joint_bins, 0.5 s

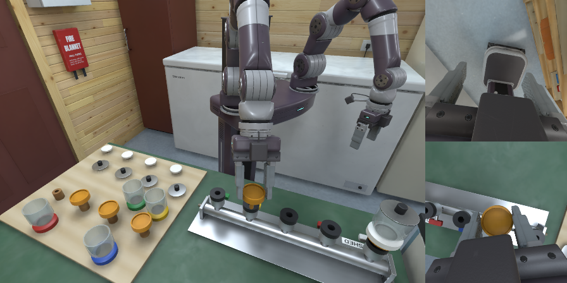R joints 31 4 33 98 -2 20 2, 441 -422 180, 36 -23 -90, -51 -86 2, 51. L joints -9 16 24 110 0 30 10, 392 134 95, 0 0 -100, 0 -100 0, 94. Torso joints 662. Base. Camera 696 -672 537, -72 42 -54, 51 86 -2

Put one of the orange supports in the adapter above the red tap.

74 163 115 90 126 144 133 110 128 128 128 128 128 128 128 255 128 128 128 128
